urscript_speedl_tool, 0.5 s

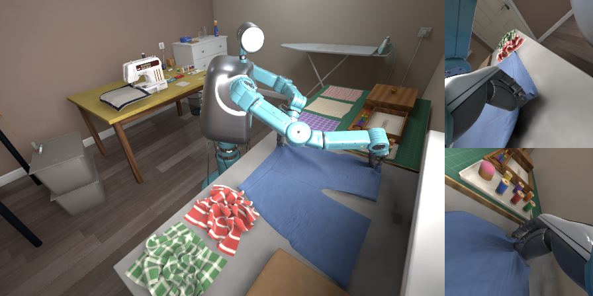R 631 668 724, 1 100 -1, 87 -1 49, 0, tips 15 49 119, 29 53 123, 4 59 124. L 259 630 895, -5 100 -6, 57 8 82, 0, tips 16 -42 123, 21 -55 126, 4 -51 124. Base. Camera 1461, -4 58 81, 100 7 0

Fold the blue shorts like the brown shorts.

speedl(in_tool([-0.001, -0.004, 0.001, 0.00, 0.00, 0.00]), a=5) # right
rq_move(255) # right
set_thumb([-0.001, 0.006, -0.001]) # right
set_index([0.001, -0.009, -0.005]) # right
set_middle([0.000, -0.007, -0.003]) # right
speedl(in_tool([0.000, 0.000, 0.000, 0.00, 0.00, 0.00]), a=5) # left
rq_move(255) # left
set_thumb([0.000, 0.000, 0.000]) # left
set_index([0.000, 0.000, 0.000]) # left
set_middle([0.000, 0.000, 0.000]) # left
set_base([0.000, 0.000, 0.000])
